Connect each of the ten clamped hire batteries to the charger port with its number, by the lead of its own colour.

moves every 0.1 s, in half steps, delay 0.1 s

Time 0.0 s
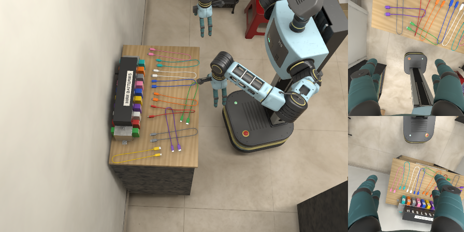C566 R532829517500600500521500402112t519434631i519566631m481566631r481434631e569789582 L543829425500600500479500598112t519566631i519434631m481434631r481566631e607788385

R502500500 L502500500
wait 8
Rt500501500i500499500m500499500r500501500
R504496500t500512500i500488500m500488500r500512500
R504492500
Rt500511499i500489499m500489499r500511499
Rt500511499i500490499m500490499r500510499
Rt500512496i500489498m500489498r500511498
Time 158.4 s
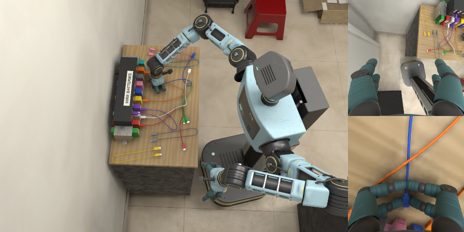C566 R474915477500600500539500408000t519494608i519507608m481512608r481488608e535825508 L530824324467593514500485599112t519566631i519434631m481434631r481566631e621758298

R502468500t500505496i500491494
R504464498
R504468498
R502480500
R500490500
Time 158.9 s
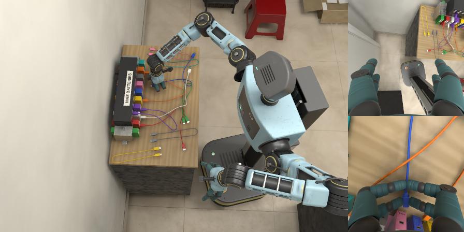C566 R474909477500600500539500408000t519494609i519507608m481512608r481488608e536823510 L530824324467593514500485599112t519566631i519434631m481434631r481566631e621758298

hold
hold
hold
R502496488500506502500
R498494478500516502500
R497492466500536504500
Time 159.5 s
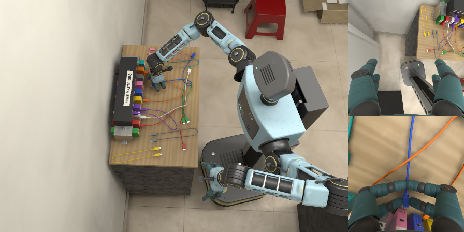C566 R474908476500600500537500407000t519494608i519507608m481512608r481488608e536823510 L530824324467593514500485599112t519566631i519434631m481434631r481566631e621758298

R495490458498554504500
R491490446498562506500
R487490438498558506500
R479496436500538504500
R475502445
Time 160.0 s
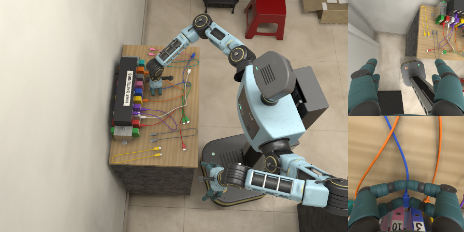C566 R471907466496600500500500400000t519494608i519507608m481512608r481488608e532826506 L530824324467593514500485599112t519566631i519434631m481434631r481566631e621758298

R473510465
R476514484
R486510494
hold
R500500500
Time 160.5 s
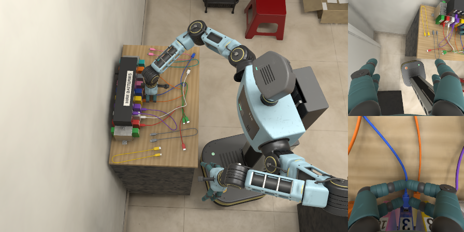C566 R466909460496600500495500400000t519494608i519507608m481512608r481488608e528829502 L530824324467593514500485599112t519566631i519434631m481434631r481566631e621758298

hold
hold
R498500500500502502500t500507495i500490492m500490493r500510493
R494500502i500489492
R490500502
R490498500m500490493r500511493
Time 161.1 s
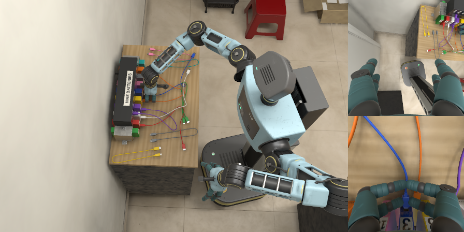C566 R465909460495600500495500400000t519494608i519506608m481512608r481488608e527829501 L530824324467593514500485599112t519566631i519434631m481434631r481566631e621758298

R490498500e492496494
R492498500
R492498500
hold
R494500500
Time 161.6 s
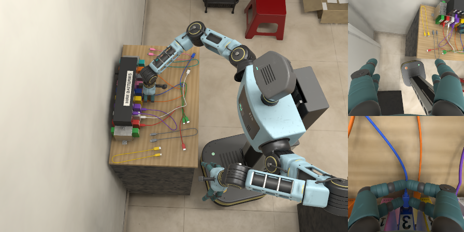C566 R464909460495600500495500400000t519494608i519506608m481512608r481488608e526829500 L530824324467593514500485599112t519566631i519434631m481434631r481566631e621758298

hold
hold
hold
R494500502t500510491i500484486m500485487r500516487
R492500502t500513488i500481481m500481483r500519483
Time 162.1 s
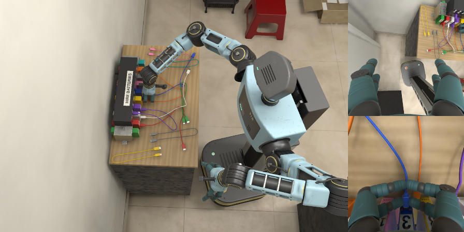C566 R463909460495600500495500400000t519495608i519506608m481511608r481488608e526829500 L530824324467593514500485599112t519566631i519434631m481434631r481566631e621758298

R490500502
R488500500m500481483r500519483
Ri500481481
hold
Rr500519482
hold
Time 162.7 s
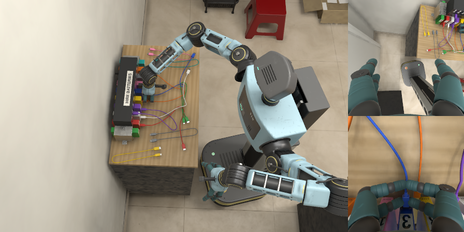C566 R463909460495600500495500400000t519495608i519505608m481511607r481489608e526829500 L530824324467593514500485599112t519566631i519434631m481434631r481566631e621758298

hold
R488500502
R484502502
R482502502
R484502502
Rr500519483
R486502502
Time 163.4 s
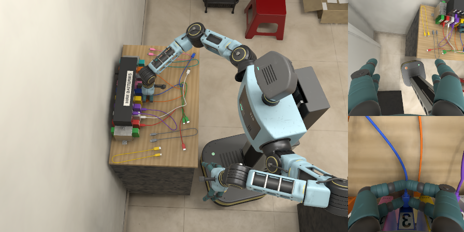C566 R462909460494600500495500400000t519495608i519505608m481511607r481489608e525830499 L531824324466593514500485599112t519566631i519434631m481434631r481566631e621758298

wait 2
R490502502t500511490i500483484m500483485r500517485
R494500502t500504495i500492492m500490493r500510493
R498500500t500494500i500504499m500499500r500501500
R502498500t500491501i500509501m500503501r500497501
Rt500491502i500510502m500503502
Ri500507502r500498501
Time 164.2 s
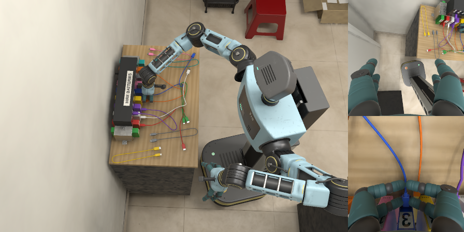C566 R462909460494600500495500400006t519488608i519510608m481513608r481486609e525829500 L530824324467593514500485599112t519566631i519434631m481434631r481566631e621758298

R504496500t500498500i500502501m500502501
R506490500t500501500m500501500
R508476500t500501500
R512458500t500499500i500501500r500499500
R516430498t500499500
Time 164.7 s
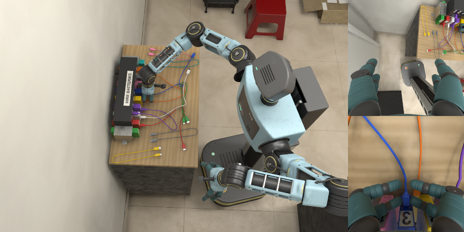C566 R462907460495600500495500400013t519485609i519514609m481515609r481485609e526828501 L530824324467593514500485599112t519566631i519434631m481434631r481566631e621758298

R522406504500502498500
R526394523
R523396550500504498500
R514426586500504498500
R504460614500506496500
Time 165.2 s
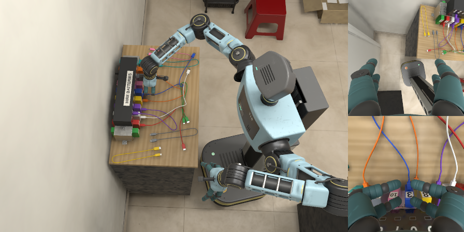C566 R466887465495600500493500400015t519484609i519515609m481515609r481484609e533820509 L530824324467593514500485599112t519566631i519434631m481434631r481566631e621758298

R497486632500506496500
R493500638500508496500
R493502640500508498500
R493504638500508498500
R493506638500506498500
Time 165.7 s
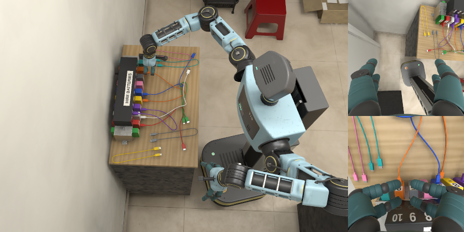C566 R465885494498600500488499401015t519484609i519515609m481515609r481484609e540816513 L530824325467593514500485599112t519566631i519434631m481434631r481566631e621758298

R493510638502506498500
R493524634502506498500
R493540630502506498500
R494556618502506500500e462524475
R494562604
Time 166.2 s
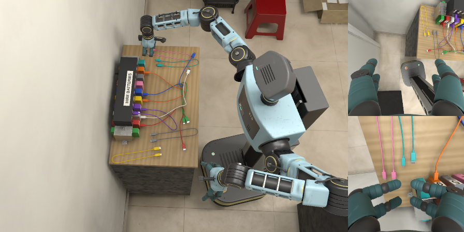C566 R464890523500600499484499401015t519484609i519515609m481515609r481484609e537819511 L530824325467593514500485599112t519566631i519434631m481434631r481566631e621758298

R496552580504504500500
R499538558
R499522532
hold
hold
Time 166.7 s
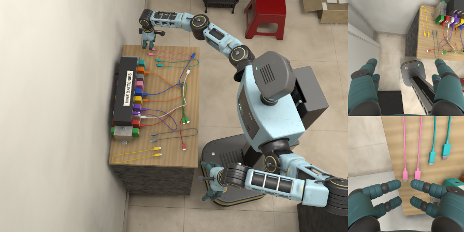C566 R463900538500600499481499402015t519484609i519515609m481515609r481484609e529824504 L530824325467593514500485599112t519566631i519434631m481434631r481566631e621758298

R502500498
hold
hold
R512508496
R522522492
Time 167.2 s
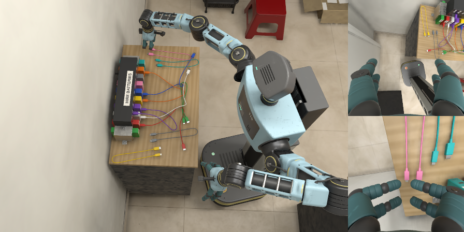C566 R463900538500600500481500402015t519484609i519515609m481515609r481484609e529824505 L530824325467593514500485599112t519566631i519434631m481434631r481566631e621758298

R538544489
R544560487
R536562491
R522556494
R510544496
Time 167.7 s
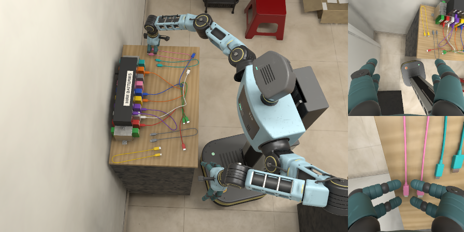C566 R470911536500600500481500402015t519484609i519515609m481515609r481484609e534826508 L530824325467593514500485599112t519566631i519434631m481434631r481566631e621758298

R504532496
hold
R504512498500498500500t500505500i500495500m500496500r500505500
Rt500504501
R502510500t500504501m500496501
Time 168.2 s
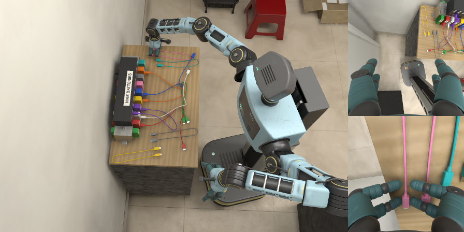C566 R470915536500600500481500402009t519487608i519513608m481513608r481486608e533828507 L530824324467593514500485599112t519566631i519434631m481434631r481566631e621758298

Rt500504501i500496501m500501501r500498501
Rt500504501i500496501
Rt500504501i500496501
Rt500504501i500496501
Rt500504501i500496501
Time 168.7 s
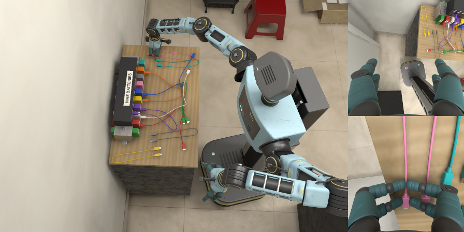C566 R470915536500600500482500402000t519494609i519507609m481513608r481486608e533828506 L530824324467593514500485599112t519566631i519434631m481434631r481566631e621758298

Rt500502501
Rt500501499i500498499m500498499r500502499
Rt500503498i500496497m500495498r500505498
Rt500504497i500494495m500493496r500507496
Ri500494496r500506497
hold
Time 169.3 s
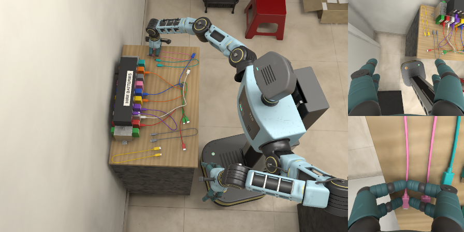C566 R470915536500600500482500402000t519494608i519507608m481511607r481487607e533828506 L530824324467593514500485599112t519566631i519434631m481434631r481566631e621758298

hold
R500500498t500505497i500492495m500493496r500507496
R500492498
R500480498
R502468500
R504464500
R504468498
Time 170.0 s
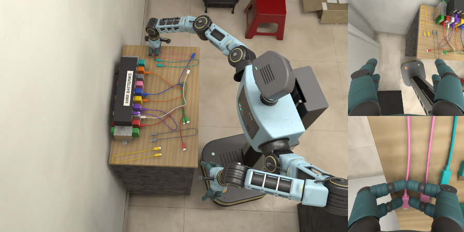C566 R470912536500600500482500402000t519494608i519507608m481511608r481487607e535826509 L529824325467593514500485599112t519566631i519434631m481434631r481566631e621758298

R504478498
hold
hold
hold
hold
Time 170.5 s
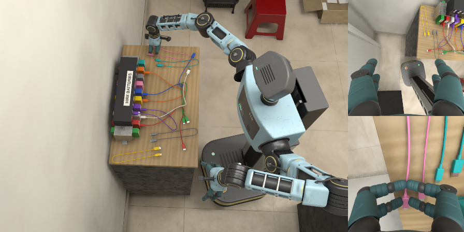C566 R470909536500600500482500402000t519494608i519507608m481511608r481487608e536824510 L530824325467593514500485599112t519566631i519434631m481434631r481566631e621758298

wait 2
R500490498
R500480496
R500464492
R500452490
R498436488500496500500
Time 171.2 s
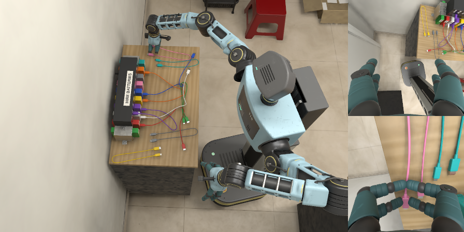C566 R470905535500600500482500402000t519494608i519507608m481511608r481487608e538822511 L530824325467593514500485599112t519566631i519434631m481434631r481566631e621758298

R498424484500490500500
R498410482500484500500
R498400480500478500500
R498386478498474500500
R498374476498470502500
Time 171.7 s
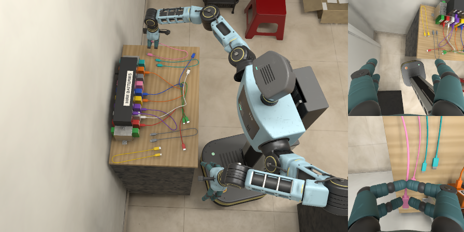C566 R469887532500600501492500400000t519494608i519507608m481511608r481487608e543815515 L530824325467593514500485599112t519566631i519434631m481434631r481566631e621758298

R499364472496464508500
R501356470492458516500
R503352470487452526500
R503350470485450534500
R505350468485446540500
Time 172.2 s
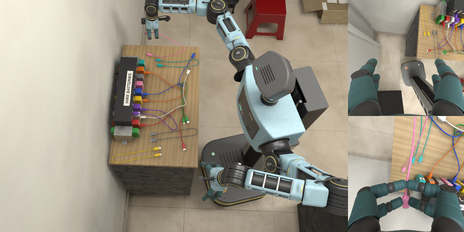C566 R468858526489599494521497402000t519494608i519507608m481511608r481487608e551807518 L530824325467593514500485599112t519566631i519434631m481434631r481566631e621758298

R507350468485446546500
R507350468487446550500e548484511
R509350470489448550500
R509350474493450546500
R508356482497454542500
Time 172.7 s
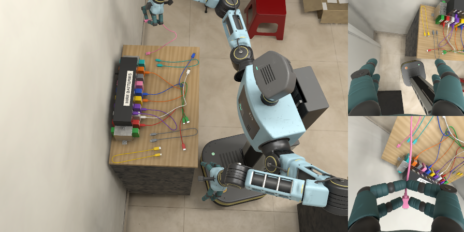C566 R469826519462590477557503418000t519494608i519507608m481511608r481487608e560803520 L530824325467593514500485599112t519566631i519434631m481434631r481566631e621758298

R506384494503460534500
R504416504508466524500
R502440504512472516500
R502448500510478512500
R502452502510482510500
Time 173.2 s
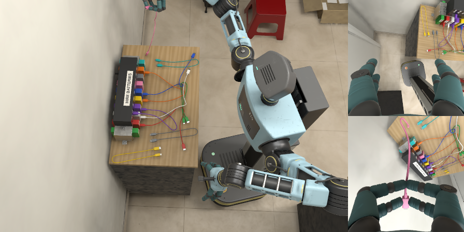C566 R469804519452582469575520437000t519494608i519507608m481511608r481487608e555804519 L530824325467593514500485599112t519566631i519434631m481434631r481566631e621758298

R502458506510484508500
R502482512508490506500
R500508516506494504500
R506528512504498502500
R516540502504498500500
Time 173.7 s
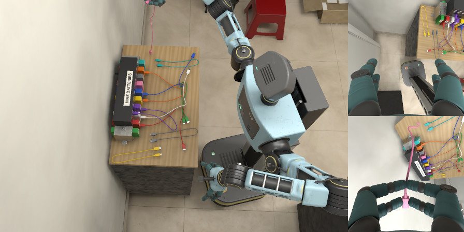C566 R469800521451582469579527445000t519494608i519507608m481511608r481487608e552804518 L530824324467593514500485599112t519566631i519434631m481434631r481566631e621758298

R538554489504500498500
R561570475506500496500e608492516
R585580462508500492500
R605586452508500488500
R615590448510500482500
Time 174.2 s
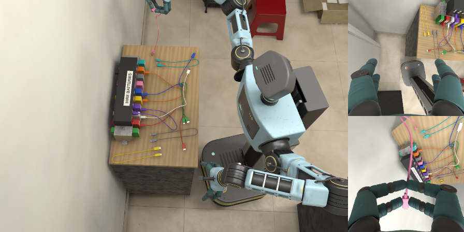C566 R479814518453584474580528447000t519494608i519507608m481511608r481487608e575802521 L530824325467593514500485599112t519566631i519434631m481434631r481566631e620757298

R617590446512500478500
R613592442514500476500
R607596438515500472500
R595600430513506468500
R580602420509512464500
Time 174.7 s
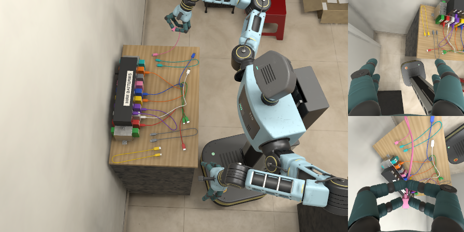C566 R503835506467593483583521448000t519494608i519507608m481511608r481487607e597800516 L530824325467593514500485599112t519566631i519434631m481434631r481566631e620757298

R552602411507522464500
R528600405505534464500
R502596404503542468500
R484592404503548472500
R468590409504554478500
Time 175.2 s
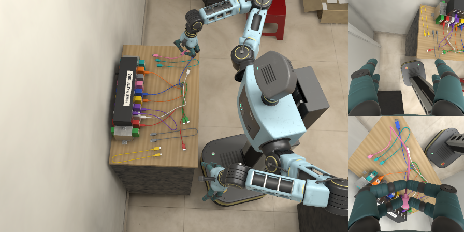C566 R511856487489599492573503431000t519494608i519507608m481511608r481487607e586796518 L530824324467593514500485599112t519566631i519434631m481434631r481566631e621757298

R456588415506556484500
R439586429504558492500
R433580443504556496500
R451554463502540500500
R474528483
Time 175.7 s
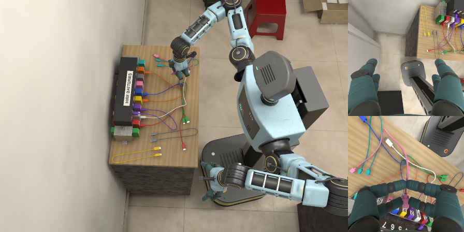C566 R500875471497600498540500408000t519494608i519507608m481511608r481487607e557805520 L530824324467593514500485599112t519566631i519434631m481434631r481566631e621758298

R492506496500508502500
hold
hold
hold
hold
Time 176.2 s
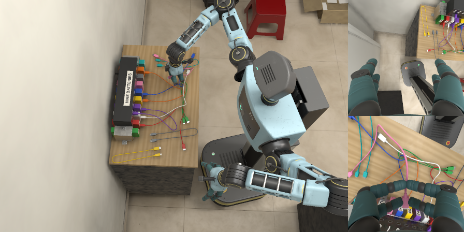C566 R498877470497600499534500406000t519494608i519507608m481511608r481487607e556806519 L530824324467593514500485599112t519566631i519434631m481434631r481566631e621757298

hold
R470528497500518502500
R438558497500536502500
R414582500500548502500
R406592504500548504500
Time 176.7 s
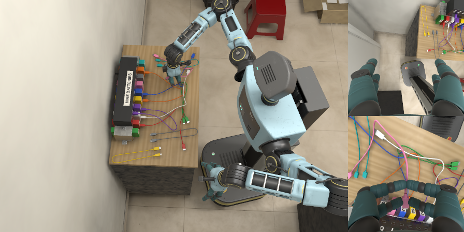C566 R491883470496600499522500403000t519494608i519507608m481511608r481487607e548811517 L530824324467593514500485599112t519566631i519434631m481434631r481566631e621758298

R410598506500542504500
R416598504500536504500
R428586501
R438570499e451540461
R454550499e463526469
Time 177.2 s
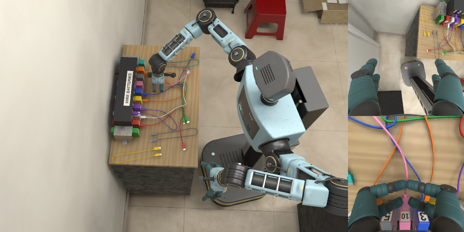C566 R473903471496600500496499400000t519494608i519507608m481511608r481487607e535823509 L530824324467593514500485599112t519566631i519434631m481434631r481566631e621758298

R466532501
R480516502
hold
hold
hold
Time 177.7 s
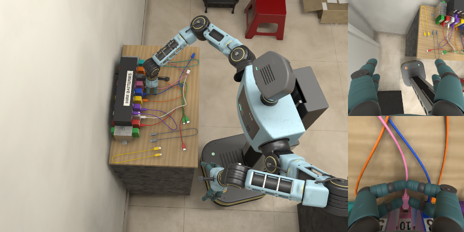C566 R467909471495600500496500400000t519494608i519507608m481511608r481487607e531825506 L530824324467593514500485599112t519566631i519434631m481434631r481566631e621758298

hold
R498498500500502500500t500506496i500490493m500491494r500510494
R494498500t500507495i500489492m500490493
R492498500
R492498500r500510493
R492498500
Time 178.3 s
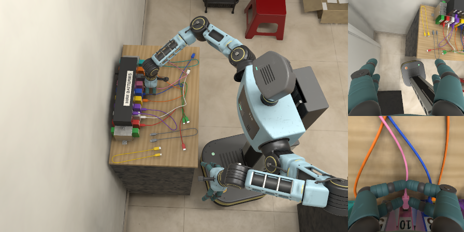C566 R465909471495600500495500400000t519494608i519506608m481511608r481488608e530826505 L530824324467593514500485599112t519566631i519434631m481434631r481566631e621758298

R492498500
R492498500
R492498500
hold
R494500500
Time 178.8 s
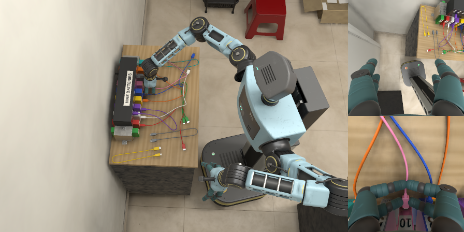C566 R464909471495600500495500400000t519494608i519506608m481511608r481488608e530826505 L530824324467593514500485599112t519566631i519434631m481434631r481566631e621758298

hold
hold
hold
R492500500t500508494i500487490m500488491r500512491
R488500502t500512490i500482483m500482485r500518485
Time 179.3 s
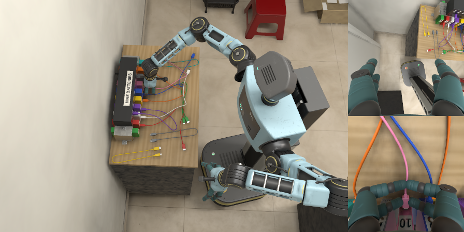C566 R464909471495600500495500400000t519495608i519506608m481511608r481488607e530826505 L530824324467593514500485599112t519566631i519434631m481434631r481566631e621758298

R486500500t500513488i500481481m500482483r500519483
R484500500m500482483
R482500500
R482500502
hold
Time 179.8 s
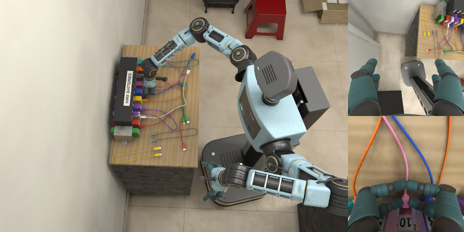C566 R463909471494600500495500400000t519495608i519506608m481510607r481488607e529827504 L531824324466593514500485599112t519566631i519434631m481434631r481566631e621758298

hold
R488500500
hold
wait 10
R492500500t500511490i500482483m500483485r500518485
R496500500t500505494i500490490m500489491r500512491
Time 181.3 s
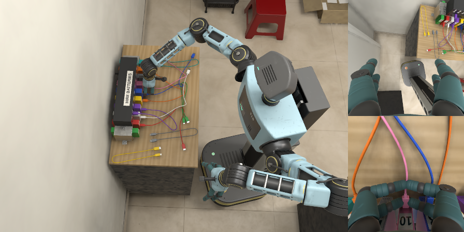C566 R463909471494600500495500400000t519495608i519506608m481510607r481488607e529827504 L530824324466593514500485599112t519566631i519434631m481434631r481566631e621758298

R500500500t500496499i500502498m500498499r500503499
R502500500t500491502i500508501m500504502r500498502
R502500498t500491502i500509502m500504502r500498502
R502500498t500493502r500498502
R504496498t500498501i500503501m500502501
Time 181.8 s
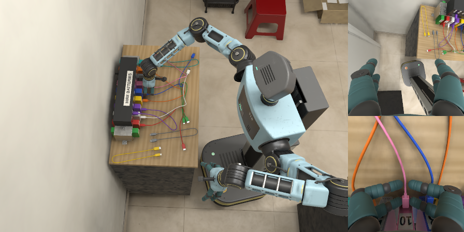C566 R463909471495600500495500400012t519485609i519513609m481514609r481485609e529826504 L529824324467593514499485599112t519566631i519434631m481434631r481566631e621758298

R506490500502500500500m500501500
R508476500t500501500m500499500
R512458498t500496500i500505500m500504500r500496500
R518428498r500496499
R522404494
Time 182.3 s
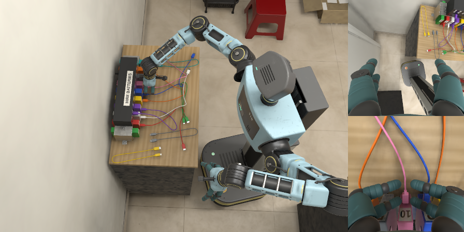C566 R464903471494600501495501400019t519482609i519517609m481517609r481482610e531824506 L530824324467593514500485599112t519566631i519434631m481434631r481566631e621758298

R527392475500500498500
R523396448
R516426412500500496500
R508460384
R501488366498502494500e433520439
